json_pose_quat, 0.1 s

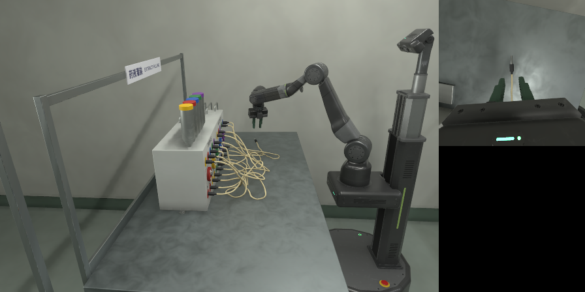R 565 -348 117, 6 -24 -97, -97 -25 0, 30. Base. Camera 566 1484 686, 12 -93 -36, -99 -11 -5
{"arm": {"position": [0.565, -0.348, 0.117], "rotation": [0.078, 0.786, -0.606, 0.097], "gripper": 0.030}, "base": [0.000, 0.000, 0.000]}

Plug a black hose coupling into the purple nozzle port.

{"arm": {"position": [0.568, -0.371, 0.090], "rotation": [0.075, 0.746, -0.657, 0.081]}, "base": [0.000, 0.000, -0.001]}
